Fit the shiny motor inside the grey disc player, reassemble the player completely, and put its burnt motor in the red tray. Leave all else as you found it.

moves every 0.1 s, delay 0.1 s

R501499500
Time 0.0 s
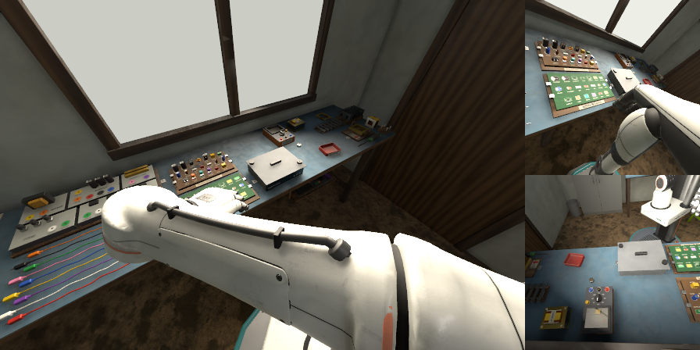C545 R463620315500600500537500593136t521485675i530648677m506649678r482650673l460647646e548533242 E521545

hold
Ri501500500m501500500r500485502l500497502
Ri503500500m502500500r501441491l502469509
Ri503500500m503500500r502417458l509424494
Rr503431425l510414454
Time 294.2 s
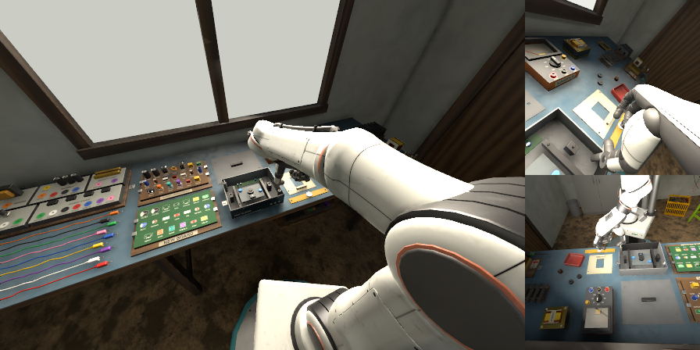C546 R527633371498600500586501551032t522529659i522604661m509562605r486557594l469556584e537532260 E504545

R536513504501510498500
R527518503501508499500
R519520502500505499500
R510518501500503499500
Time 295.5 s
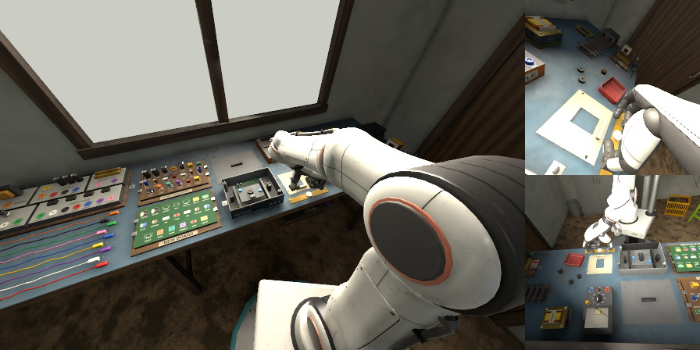C546 R542645374500600500593500536032t522529659i522604661m509562605r486557594l470555585e535533269 E504545

R499510504
R500508502
R500507500
R500506499
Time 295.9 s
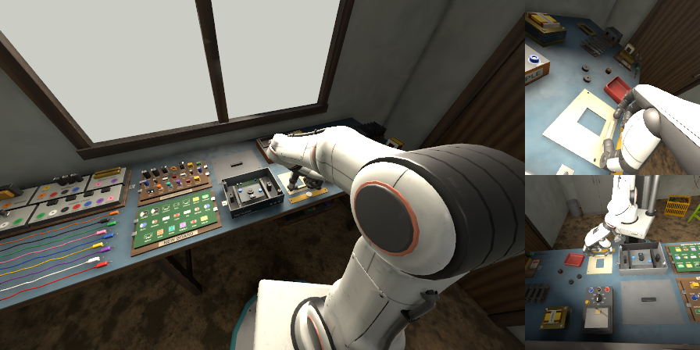C546 R542649377500600500593500536032t522529659i522604661m509562605r486557594l470555585e534534273 E504545

R501505499t501500500
hold
hold
hold
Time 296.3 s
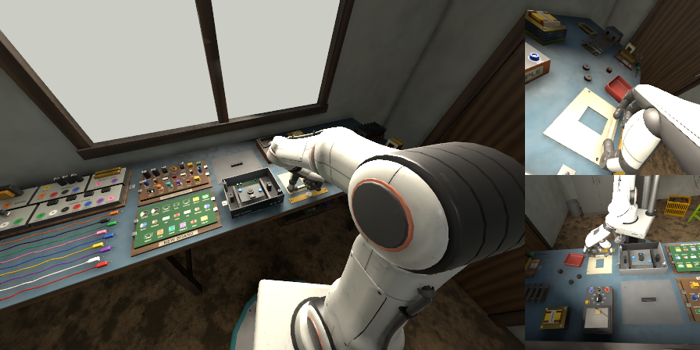C546 R542651377500600500593500536032t522529659i522603660m509562605r486557594l470555585e534534274 E504545

R500504499i501495496
R500505499
R501505499
Rt501501499i500500499
R501505499t502509496i501494498m500500498r500500498l500501498
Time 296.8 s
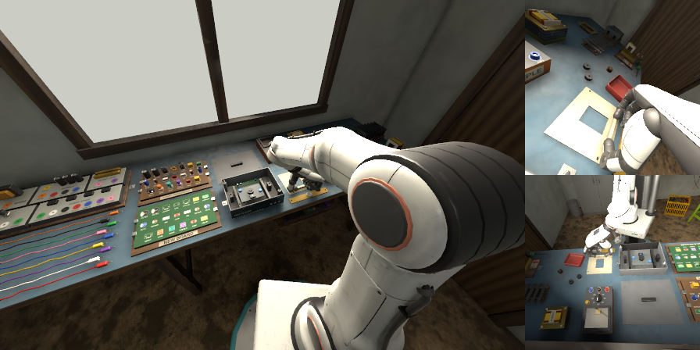C546 R542651377499600500593501536030t522530658i523599657m509562605r486557594l470555585e534534274 E504545

Rt502517494i502487495m500499495r500500496l501500496
Rt503521493i503483493r500500496l501501496
R501501500m500500495r500500496l501501496
Ri503483494m500500495r500500496l501501496
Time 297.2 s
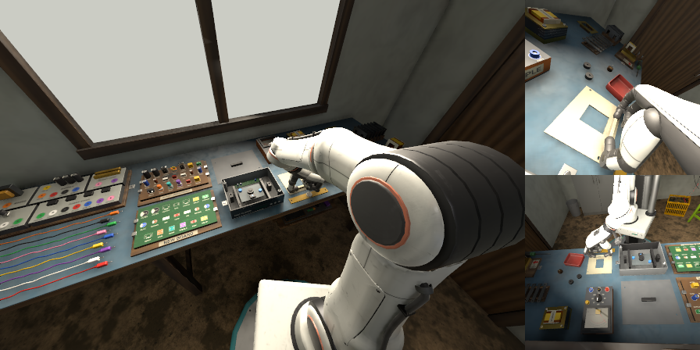C546 R542652377500600500593500536025t522533655i524598655m509561601r486557590l470556581e534534275 E504545

Rr500501496
Rm500500496r500501496l500501497
Rm500500496r500501496l500501497
R501499499
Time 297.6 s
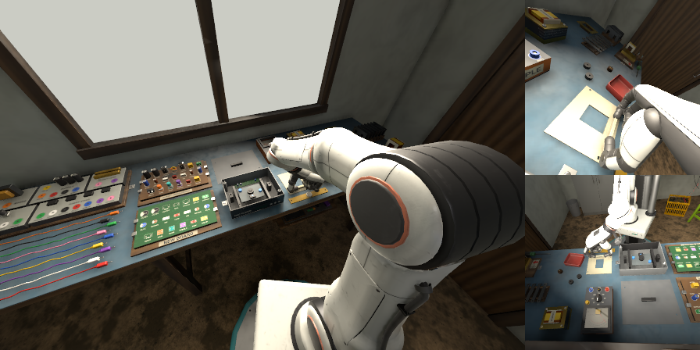C546 R542652377500600500593500536025t523533655i524598655m509562595r486558585l470557576e534534275 E504545

R501493499m501501496r500501496l500501497
R500485499
R498476498501500500500
R495470497m500502498r499502498l500501499
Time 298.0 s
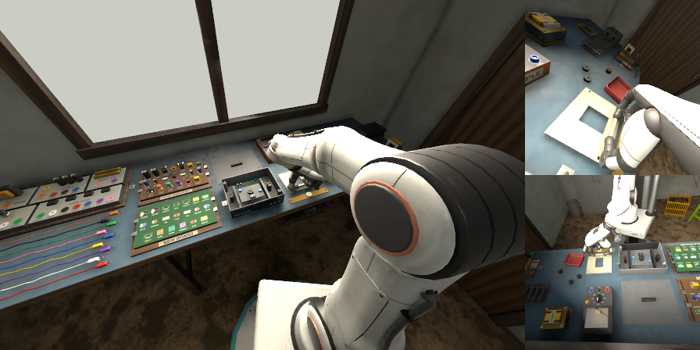C546 R542648377500600500593500536026t523533655i524598655m510562591r486559581l469559573e534534273 E504545

R488464494501500500500
R480462490501500501500
R469469485502500501500
R459477481502500500500
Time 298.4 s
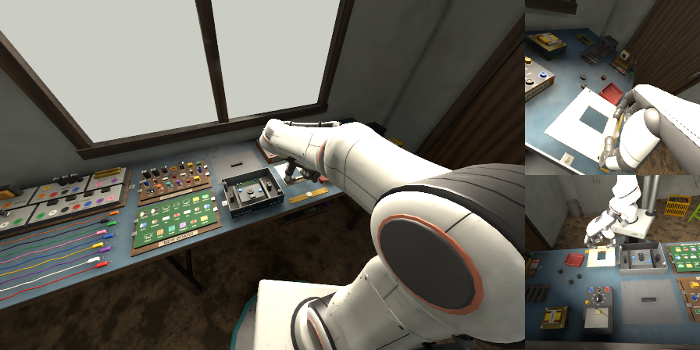C546 R535633374500600503593499536027t523533655i524598655m510564589r486560580l469560572e536533265 E504545

R454488479501500500500
R453496479501500501500
R454500479501500501500
R454501478501500501500
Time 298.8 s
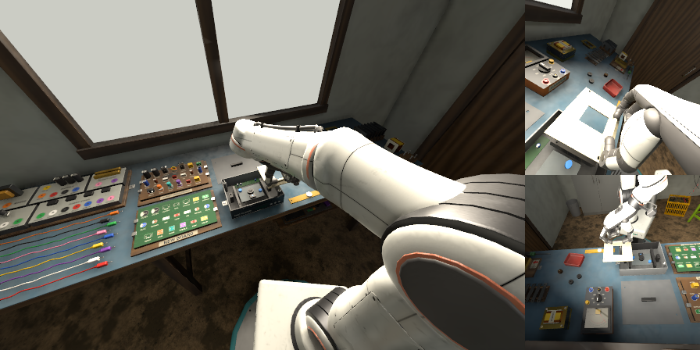C546 R515628365501600507593497536027t523533655i524598655m510564589r486560580l469560572e536532260 E504545

R457503480
R461506482501499502500
R468511485
R475514488
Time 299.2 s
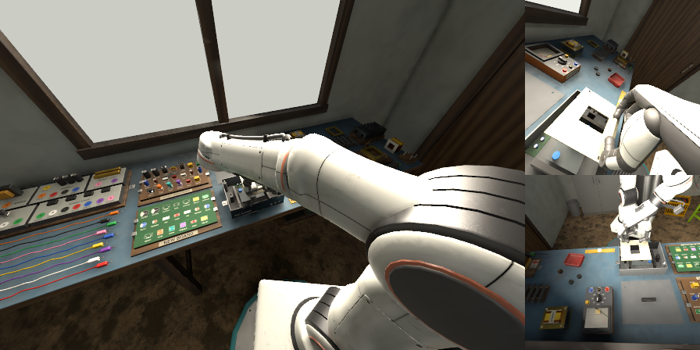C546 R497630357500600510593496536027t523533655i524598655m510564589r486560580l469560572e533533262 E504545

R485517493
R493518497
R499516499500500501500
R501511499
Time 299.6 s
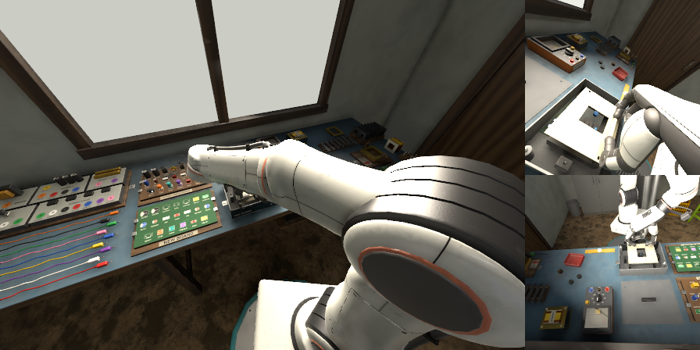C546 R491638355500600509593497536027t523533655i524598655m510564589r486560580l469560572e529533266 E504545

R501505499
hold
hold
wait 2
R501500499499500501500
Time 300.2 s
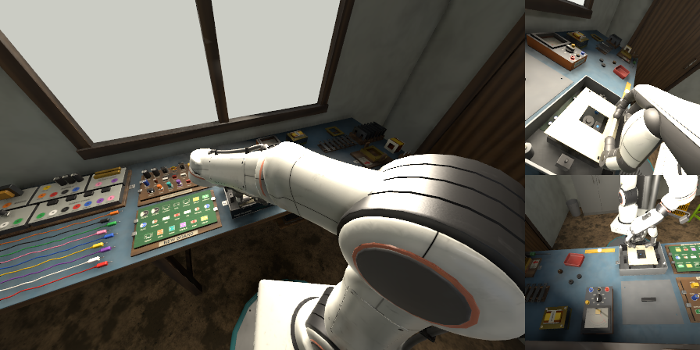C546 R491640354499600509593497536027t523533655i524598655m510564589r486560580l469560572e529533266 E504545

R502501499498500501500
R502501499498500501500t502518495i503483493r500501499
R501501500
R501502500
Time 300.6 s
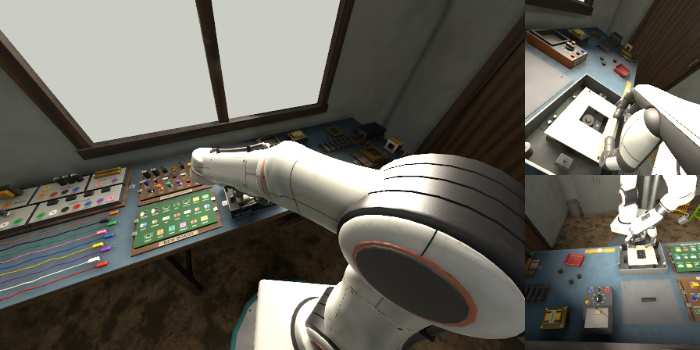C546 R491640354498600507593499536027t523533655i524598655m510564589r486560579l469560572e529533266 E504545

R501502499
R501502499
R501502500
R501502500
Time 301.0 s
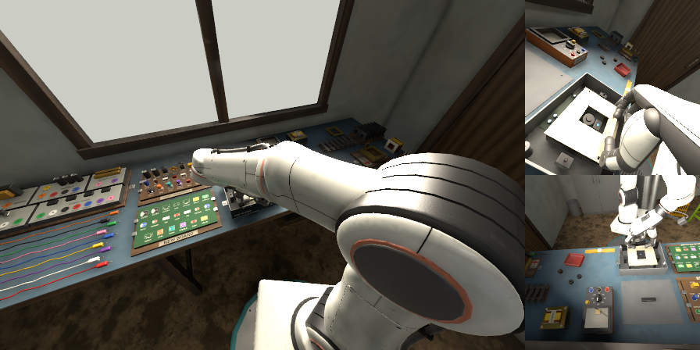C546 R491641354498600507593499536027t523533655i524598655m510564589r486561579l469560572e528533267 E504545

R501502499
R501502499
R501503500
R501503500
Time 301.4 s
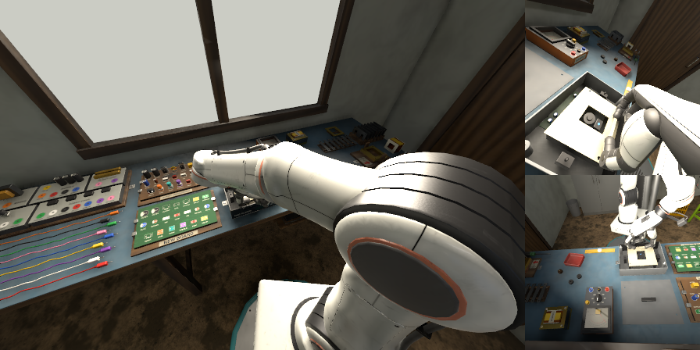C546 R491643354498600507593499536027t523533655i524598655m510564589r486561579l469560572e528533267 E504545

R501502500
R501501500
R501499500
hold
hold
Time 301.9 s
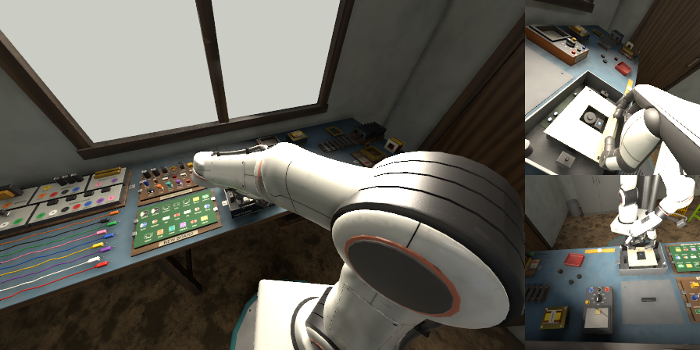C546 R491644354498600507593499536027t523533655i524598655m510564589r486561579l469560572e528534268 E504545

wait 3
R501499499503500502500
R501498499507500503500
R501496499507500503500
R501495500505500502500
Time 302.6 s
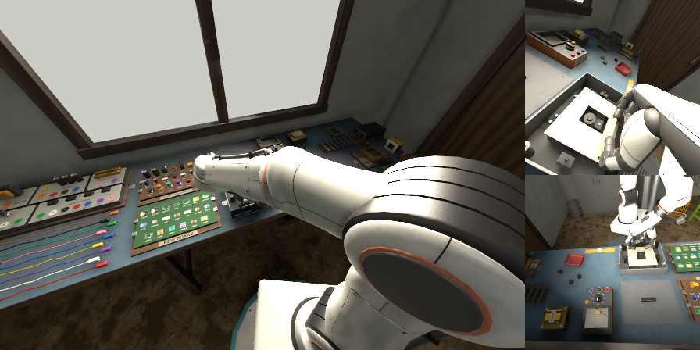C546 R490643354495599513593500536027t523533655i524598655m510564589r486561579l469560572e529533266 E504545

R501493500
R501491500
R501493500
hold
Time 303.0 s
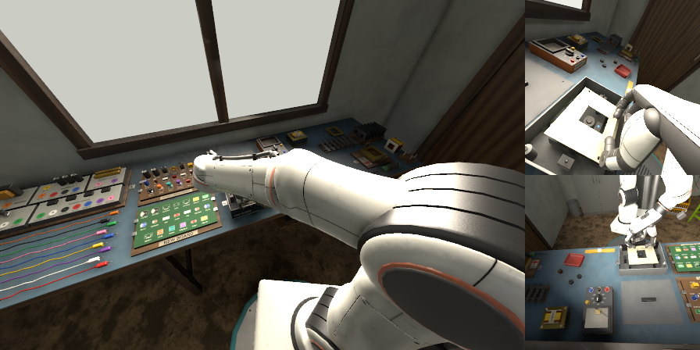C546 R490640355494599516593500536027t523533655i524598655m510564589r486561579l469560572e532533263 E504545

hold
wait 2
R501494500
R501488500
R501486500496501499500
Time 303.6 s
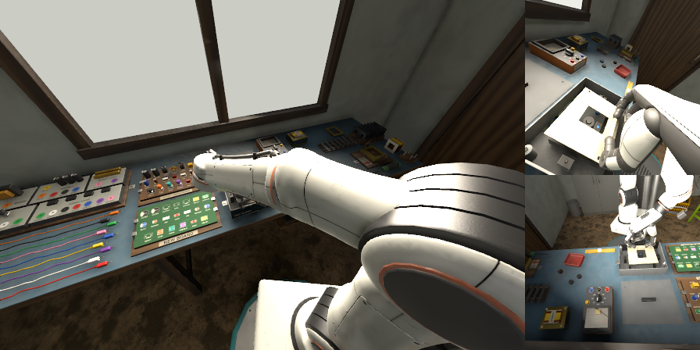C546 R491639355494599516593500536027t523533655i524598655m510564589r486561579l469560572e532533263 E504545

R501489500492501498500
R501500500492500498500
R501509500495500499500
R501511500
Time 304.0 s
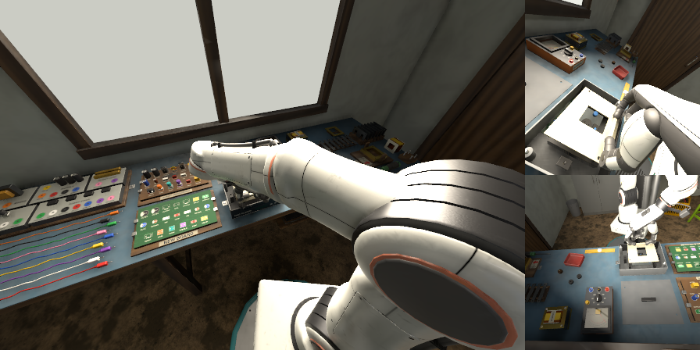C546 R491636354497600507594501535027t523533655i524598655m510564589r486561579l469560572e531533265 E504545

R501508500
R501504499
hold
hold
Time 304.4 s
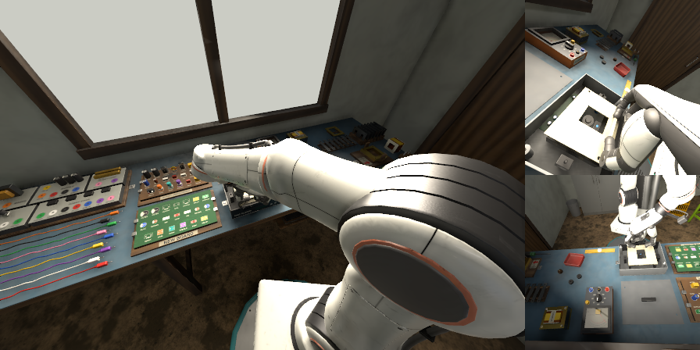C546 R491640354497600506594501535027t523533655i524598655m510564589r486561579l469560572e529533267 E504545

hold
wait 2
R501501500
R501502500
R501502500
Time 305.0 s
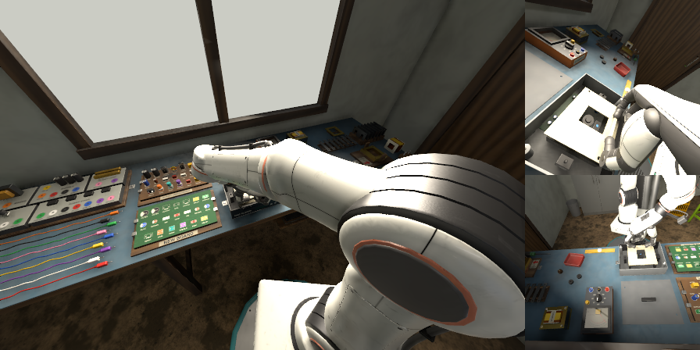C546 R491640354497600506594501535027t523533655i524598655m510564589r486561579l469560572e529533267 E504545

R501502500
R501502499
R501502499
hold
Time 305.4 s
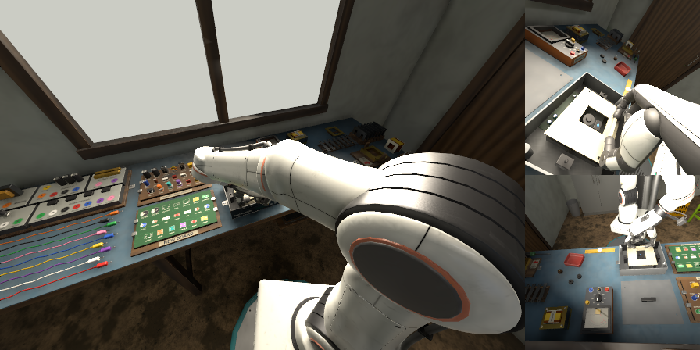C546 R491641354497600506594501535027t523533655i524598655m510564589r486561579l469560572e528533267 E504545

R501501500
R501502500
R501502500
R501502499
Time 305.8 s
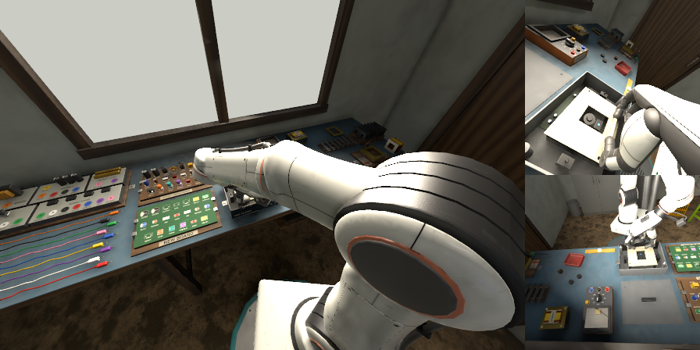C546 R491642354497600506594501535027t523533655i524598655m510564589r486561579l469560572e528533267 E504545

R501502499
R501502500t502517496i503482492
R501502500
R501502500
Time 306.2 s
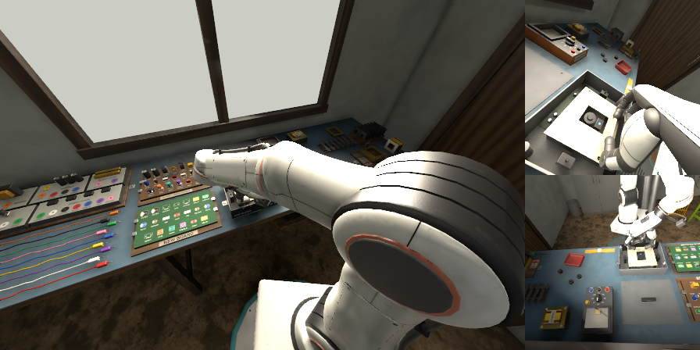C546 R491644354497600506594501535027t523533655i525598655m510564589r486561579l469560572e528534268 E504545

R501499500
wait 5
Rt502516496i502484494
Rt501507499i501493498
R501498500t500499500i501500500
Ri500501500
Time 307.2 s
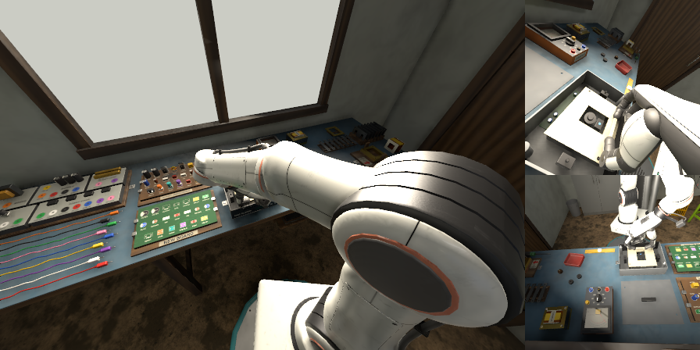C546 R491644354497600506594501535027t523532655i524598655m510564589r486561579l469560572e528534268 E504545

Rt500499499i500501500
Rt499499501i499502502
R501492499t497498502i499503505
R501484499i499503505
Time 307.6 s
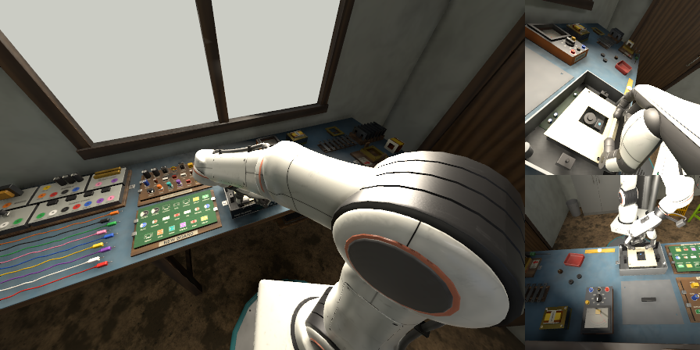C546 R491643354497600506594501535031t523530655i524600656m510564589r486561579l469560572e528534268 E504545

R501476500t500498503i500501502m500499503r500499502l500499502
R501473500t501500502i499500500m500498509r500498506l501498505
R501473499t502501502i499501500m500497511r500498505l502496506
R501477499m499499510r500498509l501499505
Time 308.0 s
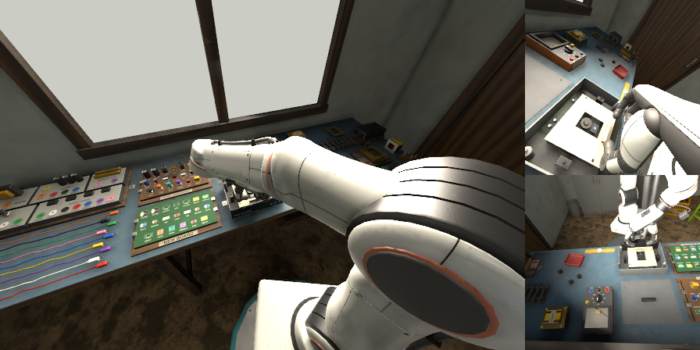C546 R491634354497600506594501535034t521528659i523602660m510563593r486559582l469558574e531533265 E504545

R501487500m499500507r500500506l500500505
R501496500m499501505r500501505l500500504
Rm500500503r500500503
Rl500500502
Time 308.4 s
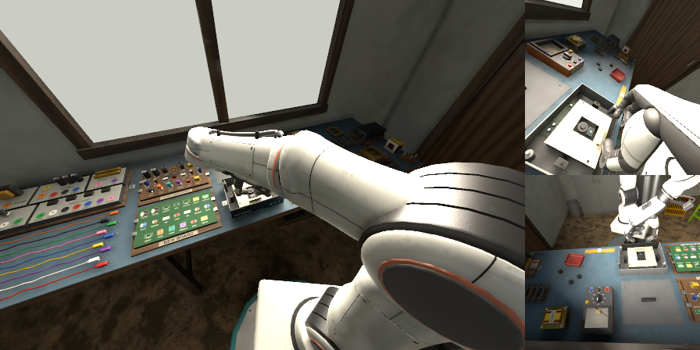C546 R491628354497600506594501535032t522529660i522603660m509562604r486558590l469557581e532533263 E504545

Ri500500501r500499502
Rt501497504i500505506m500500506
Rt502484513i502520515m499502529l501500501
Rt503469516i505534516m498531559l501499501
